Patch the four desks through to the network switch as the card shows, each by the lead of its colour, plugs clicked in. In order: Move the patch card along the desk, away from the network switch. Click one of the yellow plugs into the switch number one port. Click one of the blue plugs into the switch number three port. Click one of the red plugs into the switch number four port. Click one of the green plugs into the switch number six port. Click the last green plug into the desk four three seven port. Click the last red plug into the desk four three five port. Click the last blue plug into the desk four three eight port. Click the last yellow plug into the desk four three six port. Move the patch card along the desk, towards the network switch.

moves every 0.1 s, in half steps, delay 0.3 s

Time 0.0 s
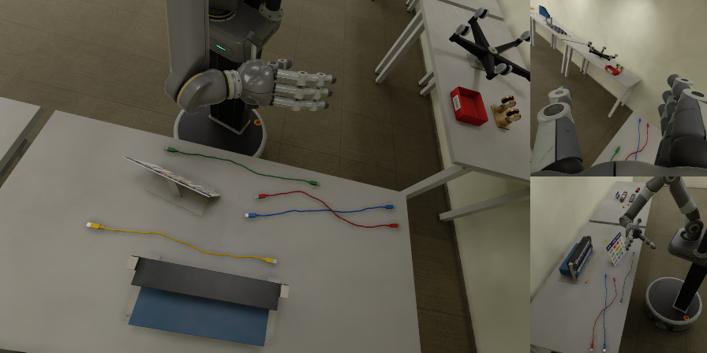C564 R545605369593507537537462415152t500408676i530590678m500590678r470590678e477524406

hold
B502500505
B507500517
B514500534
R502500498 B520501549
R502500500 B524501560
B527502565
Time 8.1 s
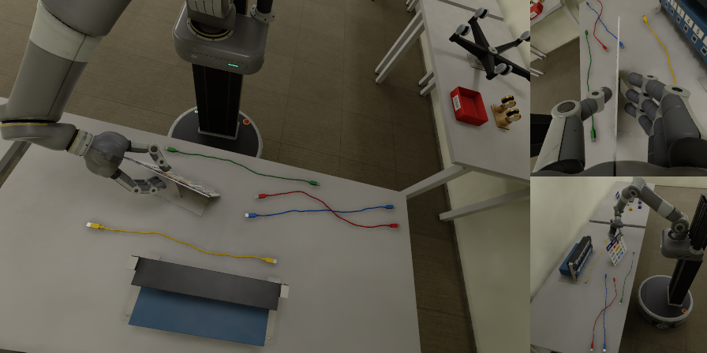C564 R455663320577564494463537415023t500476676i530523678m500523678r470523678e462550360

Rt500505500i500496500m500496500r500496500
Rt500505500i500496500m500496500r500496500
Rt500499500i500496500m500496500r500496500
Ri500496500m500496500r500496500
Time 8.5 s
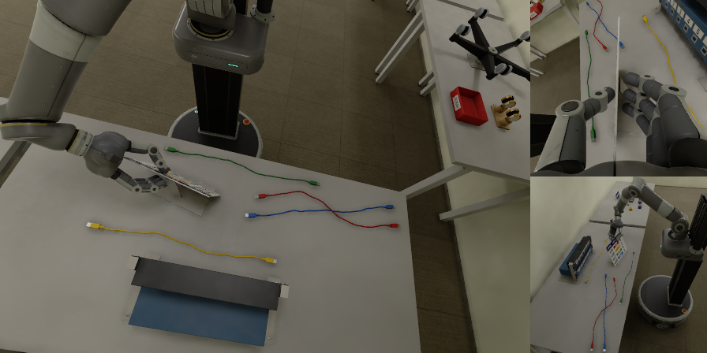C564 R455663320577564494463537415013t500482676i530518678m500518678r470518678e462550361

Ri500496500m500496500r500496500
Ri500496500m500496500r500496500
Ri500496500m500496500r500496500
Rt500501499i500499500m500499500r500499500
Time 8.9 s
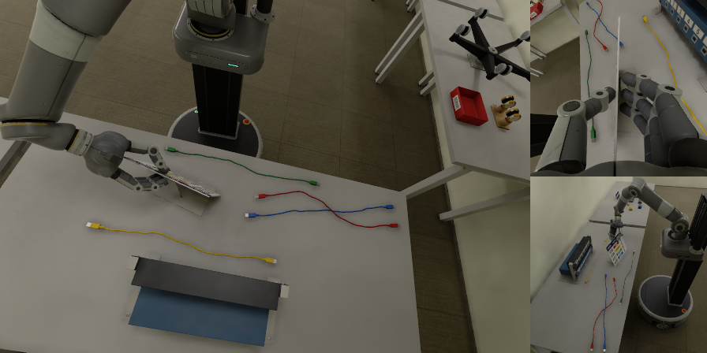C564 R455663320577564494463537415007t500483676i530513678m500513678r470513678e462550361

Rt500505498i500499499m500499499r500499499
Rt500511496i500497498m500497498r500497498
Rt500515494i500494497m500494497r500494497
Rt500515494i500494498m500494498r500494498
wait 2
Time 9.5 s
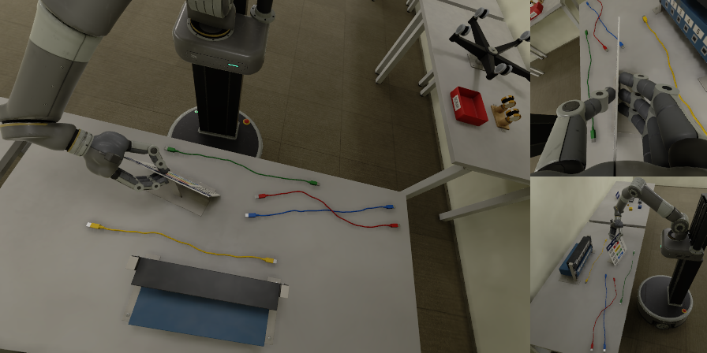C564 R455663320577564494463537415002t500484675i530509677m500509677r470509677e462550360

R498490500
R494482502
R484476507500498498500r500494497
R473474512500496498500
R461476514500494500500
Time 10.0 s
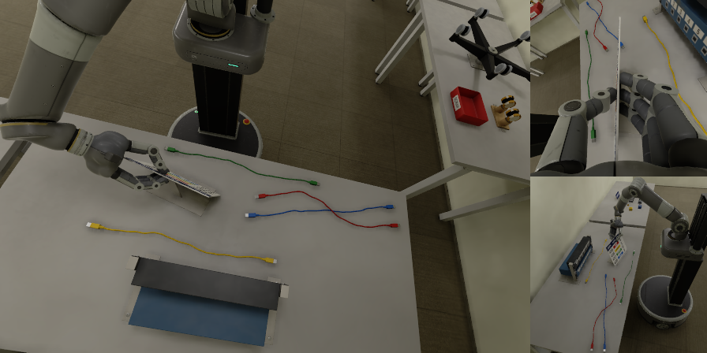C564 R455662320577564494463537415000t500487675i530508677m500508677r470508677e462549361

R453480519500494500500
R447484523500494498500
R440486528502494498500e460510506
R430488530502494498500
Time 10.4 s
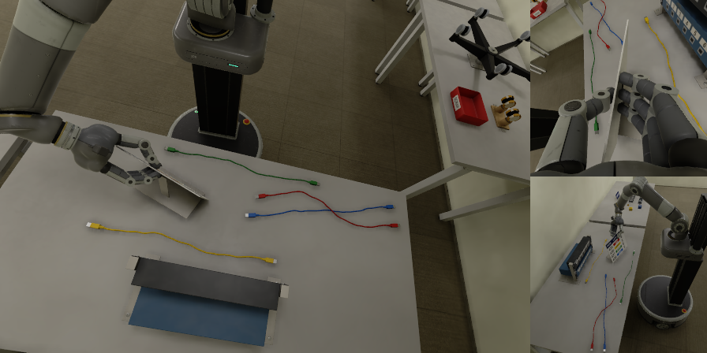C564 R449658322577564496465537414000t500486675i530509677m500508677r470508677e459547363

R426490530500494498500
R422490533500494500500t500512494i500493496m500494497r500495498
R420494535500496500500
R420498535500496498500e443526515
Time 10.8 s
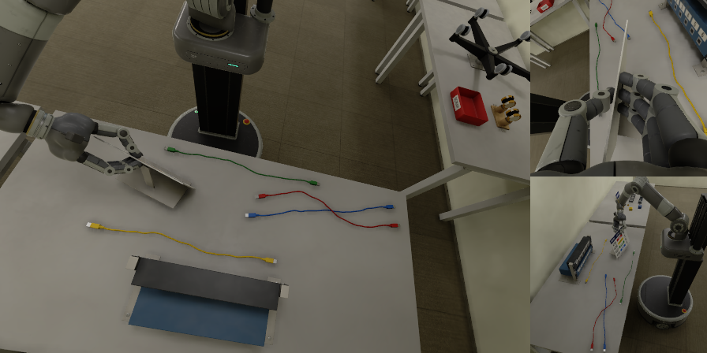C564 R436655328577564500469537412000t500486675i530509678m500508677r470508676e450549365

R420502535500494498500e445532513
R424508533500494500500
R430510530500496500500
R438510528500496500500
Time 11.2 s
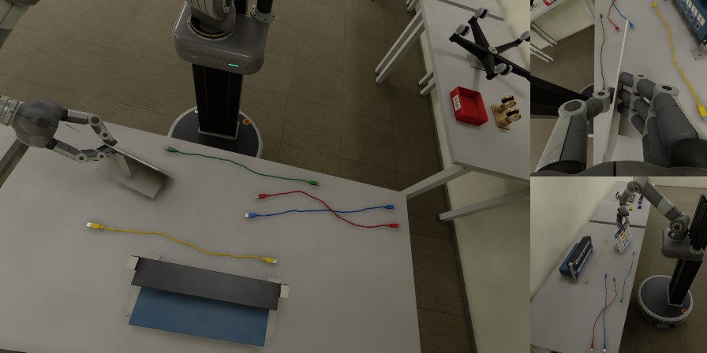C564 R420654334577564502472537411000t500486675i530508677m500508677r470508677e437553369

R443512525500496500500
R451512521
R459512518500498498500
R469514514500498498500
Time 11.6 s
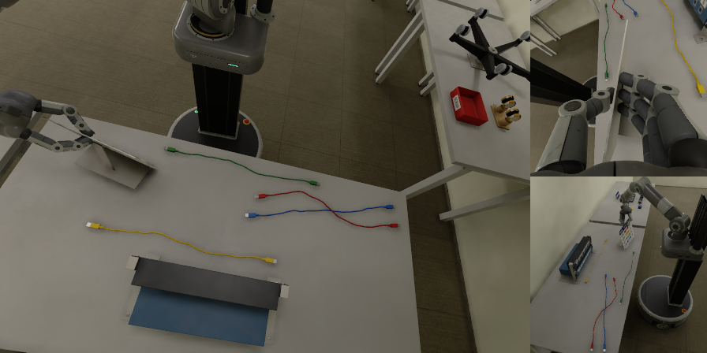C564 R402656342577564505476537410000t500486675i530508677m500508677r470508677e426560372

R479518509500498500500
R488516505
R496514502i500495499r500493498
R498514506
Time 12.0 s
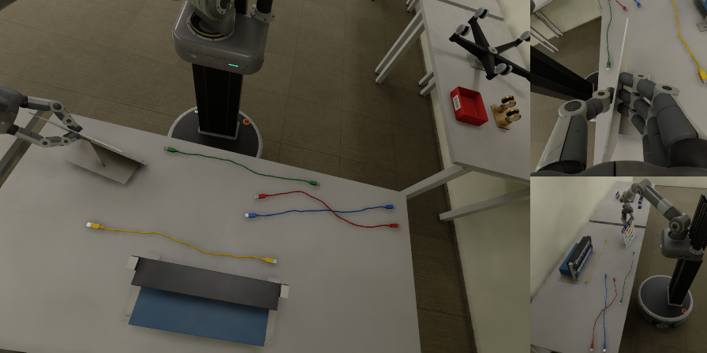C564 R393660346577563507478537410000t500486675i530508676m500508677r470509677e418567375

hold
hold
hold
R498508502502500502500
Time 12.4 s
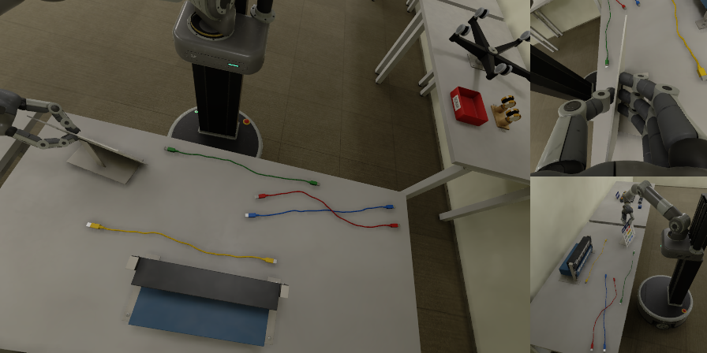C564 R391661346577563506478536409000t500487675i530508676m500508677r470508677e416569375

R498508496502504502500
R497506490502508500500
R495502488500508500500
R497500488500508502500e504504492
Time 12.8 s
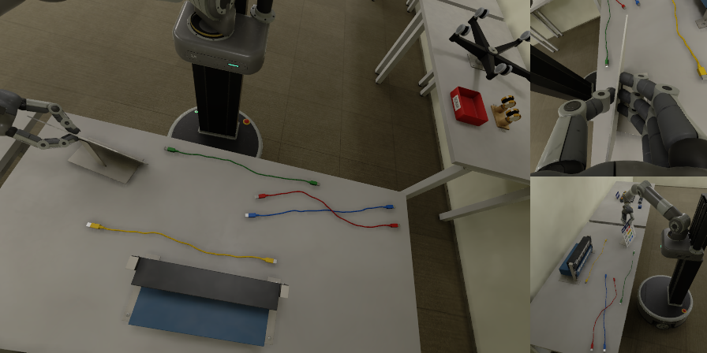C564 R391662346577563506478536410000t500487675i530509677m500508677r470508677e416569375

R497496488500506502500
R499496490500504500500
hold
hold
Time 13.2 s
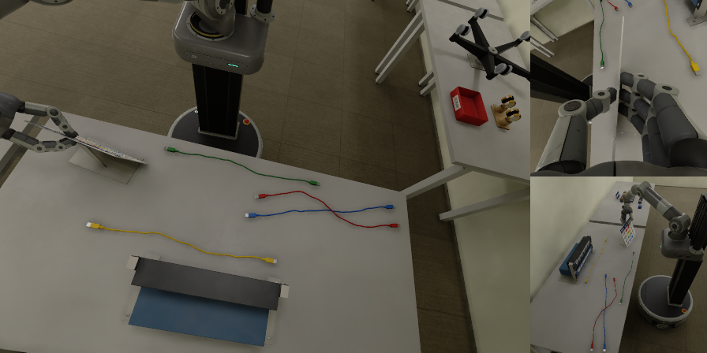C564 R390663343577563502472537412000t500487675i530509677m500508677r470508677e416571375

hold
hold
Rt500509496i500495498m500495498r500496498
Rt500503499i500498499m500498499r500498499
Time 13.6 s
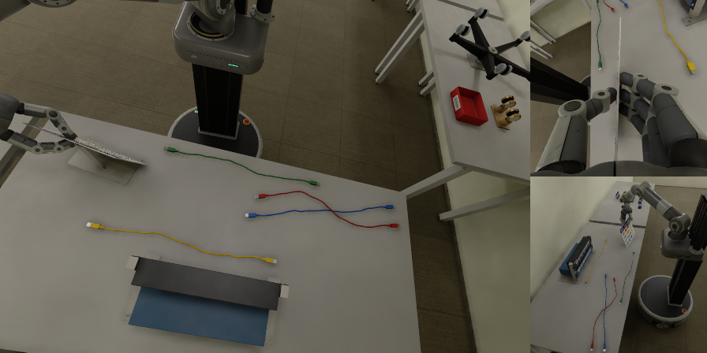C564 R390662342577563501470537412000t500487675i530508677m500508677r470508677e416571374

Rt500499500i500501500m500501500r500501500
R500496500t500498500i500502500m500502500r500502500
R498496500t500497500i500504500m500503500r500503500
R498496500t500496500i500504500m500504500r500504500
R494488498t500487501i500513500m500514500r500513500
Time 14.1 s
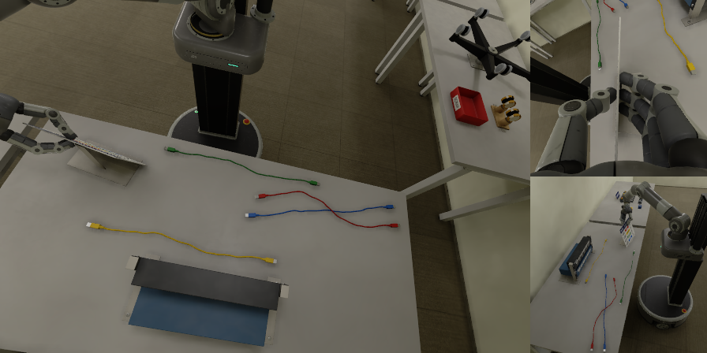C564 R390662342577563501470537412000t500486675i530509677m500509677r470509678e416571374

R488476495t500479501i500521500m500521500r500520500
R477460491t500483500i500520500m500520500r500520500
R469444488m500512501r500513500
R463428484496500500500t500495500
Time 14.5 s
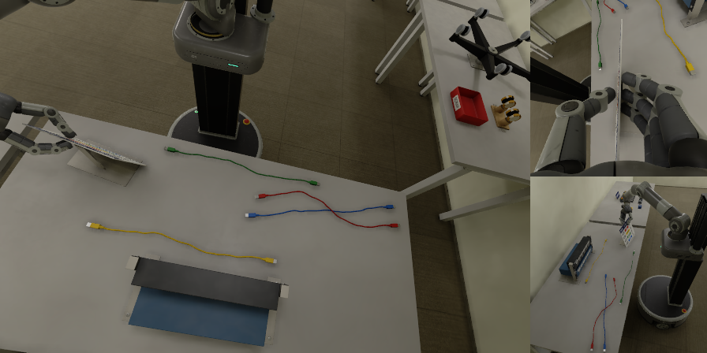C564 R389661341577563500470537412011t500481675i530515678m500515677r470515678e416571375

R461420484490500503500
R467424486484500505500
R475434487480500507500
R481450491480500507500e505472512
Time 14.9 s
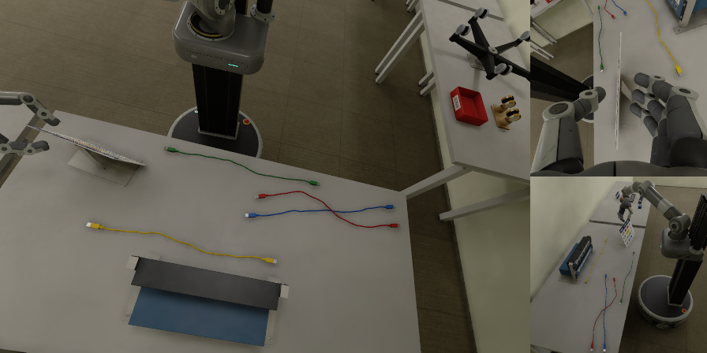C564 R382649338577564500470536412046t500465676i530534678m500534678r470534678e412570379

R488464495484500505500
R494482496
hold
hold
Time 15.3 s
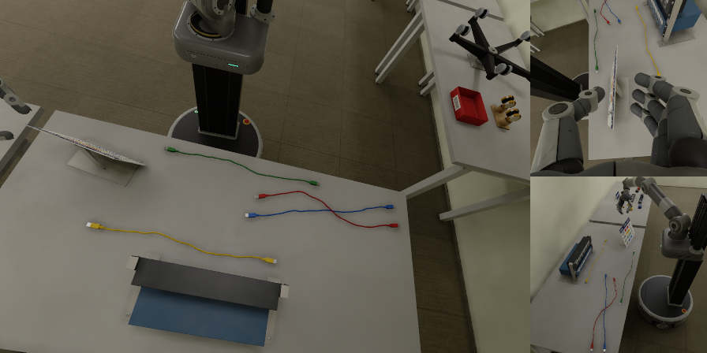C564 R376634335574567491469522408047t500464676i530535678m500534678r470534678e411564384

hold
Rt500499500i500501501m500501500r500501500
Rt500491503i500514503m500508502r500514503
Rt500473506i500541503m500526505r500542502
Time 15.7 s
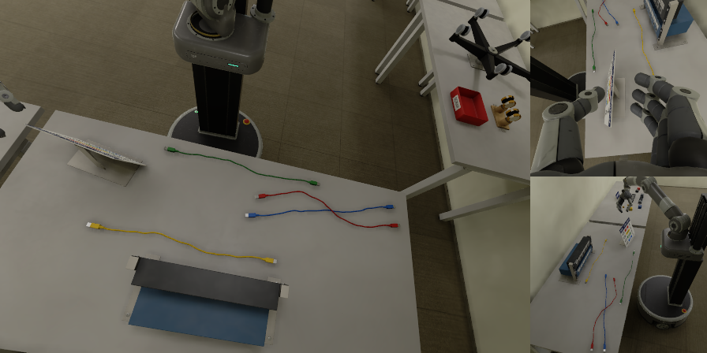C564 R375632335573567489469519407047t500464676i530535678m500534678r470534678e411563385

Rt500456503i500564494m500544502r500564494
Rt500452497i500566483m500545498r500566483
Rt500467495i500550477m500532495r500550478
Rt500483496i500527483m500516496r500524486
Rt500490497i500514489r500513491
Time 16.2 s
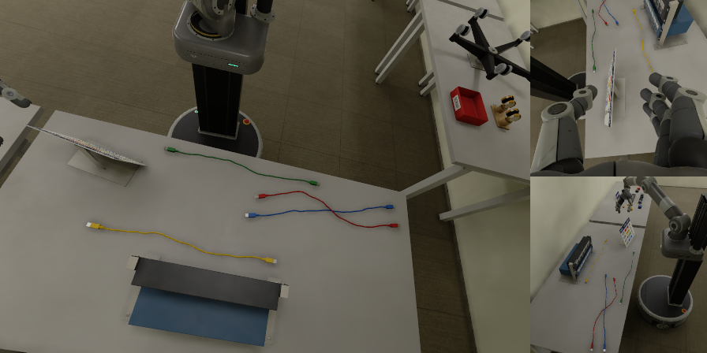C564 R375632335573567489469519407077t500450680i530560682m500550682r470560682e411563385

Rt500495498r500507494
R502498500t500501499m500497500
R514494495t500511500m500489500
R529490490498502500500t500511500m500489500
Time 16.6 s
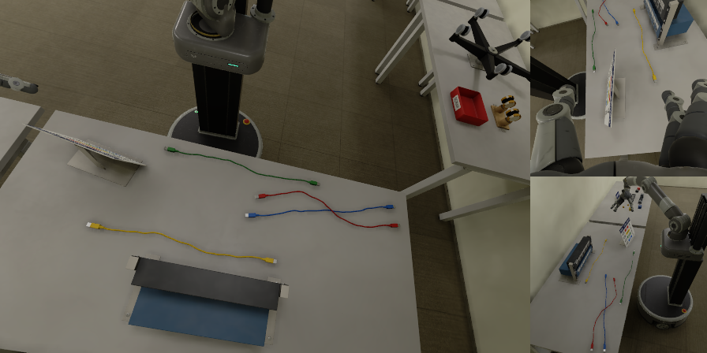C564 R375632335573567489469519407152t500410677i530621660m500589678r470619661e411563385

R543490485498506500500t500510499m500490499
R553498481500508500500t500508499m500490499
R565508476500512500500t500507499m500489499
R574514472498514502500t500506500m500488500e572452470
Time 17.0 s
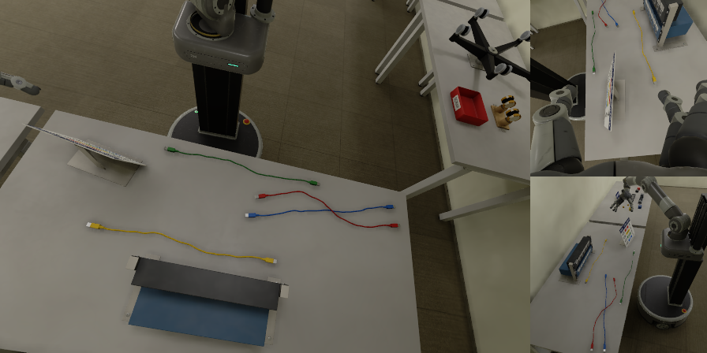C564 R377631334573567489468519407144t500415677i530624657m500582679r470624657e414560384

R584520469496516502500t500507500m500488500e580454469
R590526467498520502500t500507500m500487500e581458473
R590532467498522502500t500508500m500488500e581462477
R588532465498520502500t500508499m500488500e579468479
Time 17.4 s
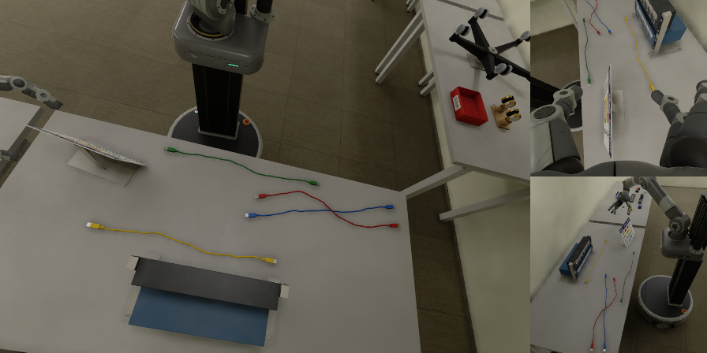C564 R392632329572567481460518410119t500425676i530624657m500567678r470625657e427550379

R590534465498522502500t500509500m500488496e577472483
R590536467496522502500t500509500m500488491e577474487
R590534467496522504500t500510500m500487485e580476489
R590532465498524504500t500510500m500488486e580478493
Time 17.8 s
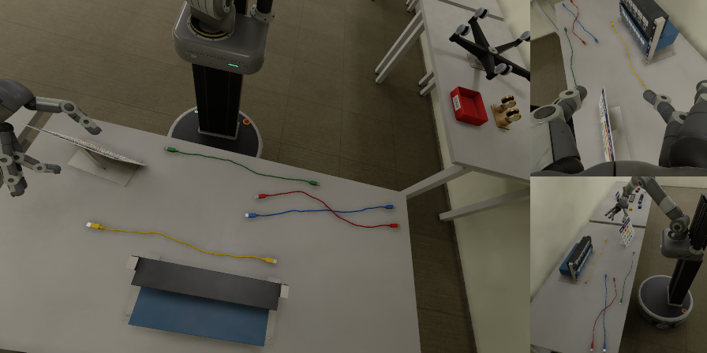C564 R412639321567567469446515417096t500433676i530624657m500553678r470625657e444541374

R592532464498526502500t500510500m500489491e580480497
R594532464496528502500t500510496m500490496e582482499
R592530464496530504500t500512490m500494499e586482503
R594530464498530504500t500512486m500495500e589486507
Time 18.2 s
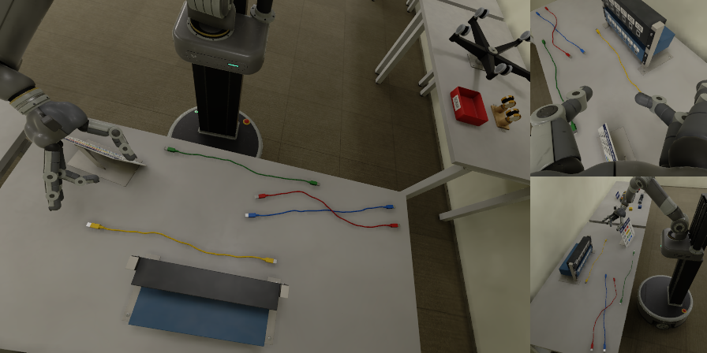C564 R430646314560568457434512426072t500442676i530624657m500537666r470625657e462536372

R594528464498532504500t500513485m500495500e593488513
R594526464496534506500t500511490m500495500e597492516
R594526464496536506500t500508495e601496518
R594526464498536504500t500506499e605504520
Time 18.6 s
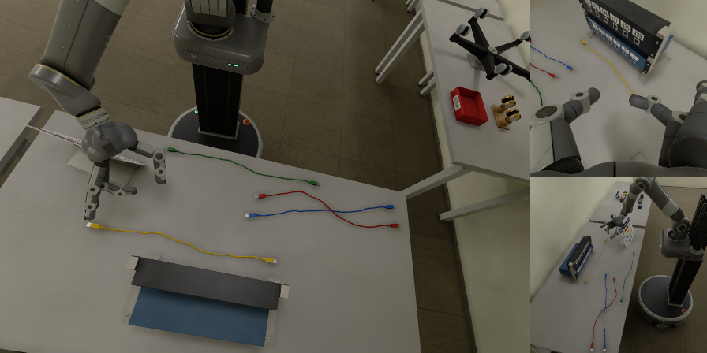C564 R453654305546568443417510445045t500458668i530624657m500527660r470625657e480533372

R596528462498534504500t500505500
R596528460498534506500t500507501
R598528462498534506500t500504499i500499501m500497498r500499501
R598528462496532506500t500503500i500501500m500501500r500500501
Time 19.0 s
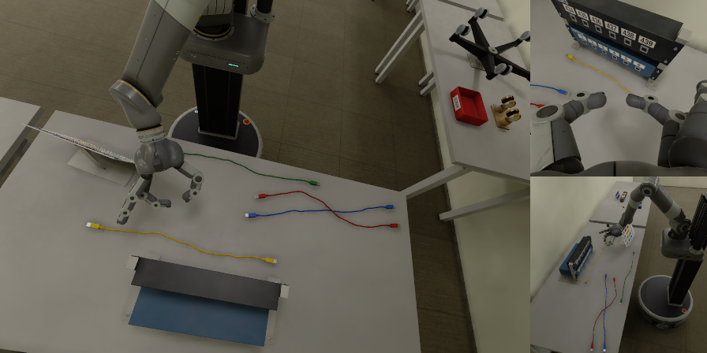C564 R471659299529568433406506465030t500469657i530624657m500522660r470625657e502532376

R598528460496532506500t500501499i500500501m500497499r500499501
R598528460498530506500t500503498i500494505m500493497r500493506
R596528462500528504500t500501500i500499501m500499500r500499500e615574549
R592528464500528504500i500503498m500503502r500505496e617592555
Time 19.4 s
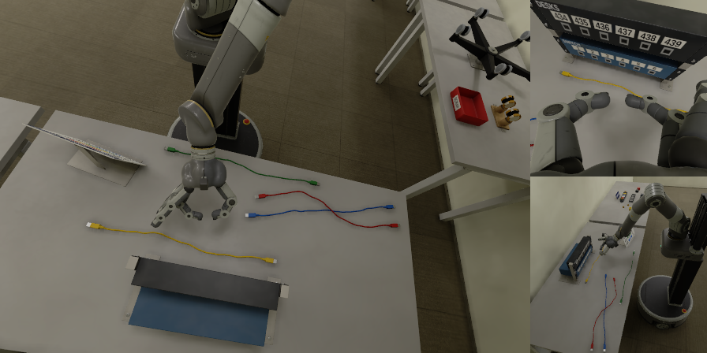C564 R491666291509569428401503490023t500474658i530624657m500521659r470624657e527539383

R590526465498526504500i500505496m500505502r500509492e601594552
R586524465498524504500t500500501i500504497m500503501e572580538
R574522470498520504500r500504496
R563518474498518504500
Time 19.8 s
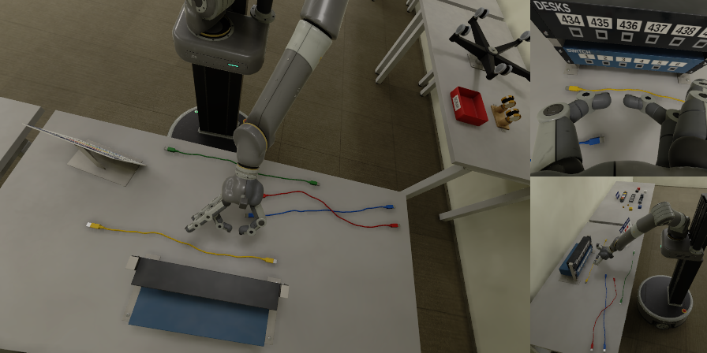C564 R513673283488569429401499516019t500476657i530621660m500519659r470618662e551554393

R549516481500516502500
R539512484500512502500r500504496
R521506491e497506488
R508502498e496498494
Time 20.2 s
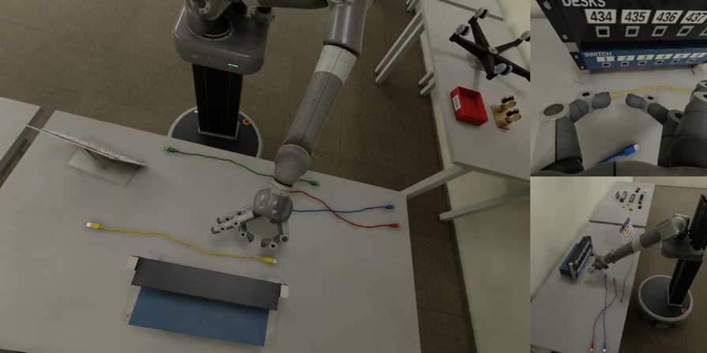C564 R529678277474568431405496532022t500476658i530624658m500521660r470622659e561567398

hold
hold
R493514484502500502500
R484532469502502506500
